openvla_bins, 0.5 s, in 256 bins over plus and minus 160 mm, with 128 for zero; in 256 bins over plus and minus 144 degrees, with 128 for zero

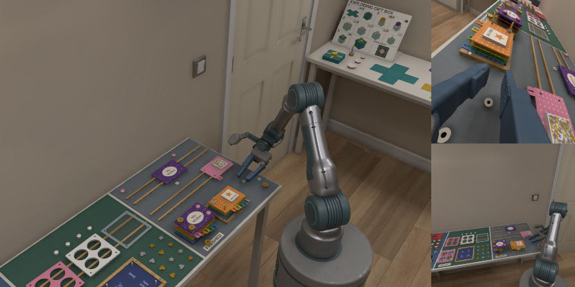R 105 134 1961, -60 74 -29, -79 -49 37, 23. Base. Camera 2148, 4 -79 -61

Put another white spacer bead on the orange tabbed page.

133 132 140 128 129 128 66 128 128 128
